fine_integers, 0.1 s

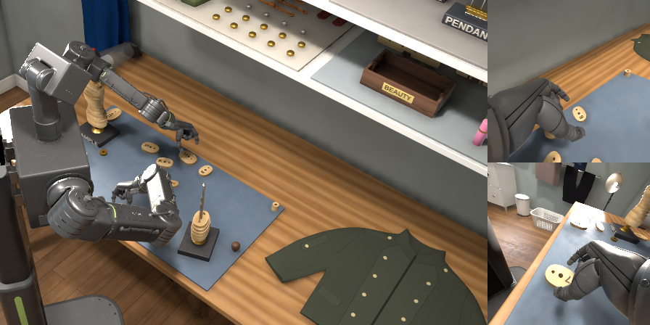R 249 172 41, -36 -19 -91, -45 89 0, 31, tips 13 9 105, 13 69 106, 6 37 62, -8 34 55, -18 33 50. L 523 273 167, 18 -40 -90, -92 -38 -1, 38, tips 12 -5 104, 12 -74 105, 5 -36 62, -8 -34 56, -18 -32 50. Base. Camera 17 -1170 1596, 32 64 -70, 93 -35 11
24927,17168,4141,6334,-26549,1383,3121,1273,920,10464,1273,6917,10570,554,3685,6165,-845,3392,5461,-1813,3257,4955,52299,27310,16717,23649,-15803,5578,3771,1222,-472,10440,1225,-7365,10542,515,-3641,6226,-839,-3388,5555,-1834,-3245,4978,0,0,0

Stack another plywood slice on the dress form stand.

24230,17140,2271,6289,-26560,1387,3944,1271,355,10463,1287,7444,10561,554,3693,6282,-850,3403,5561,-1802,3211,5019,52320,27323,16706,23651,-15801,5576,3768,1228,-484,10443,1227,-7383,10541,516,-3642,6236,-845,-3415,5479,-1814,-3237,4973,3,30,-3
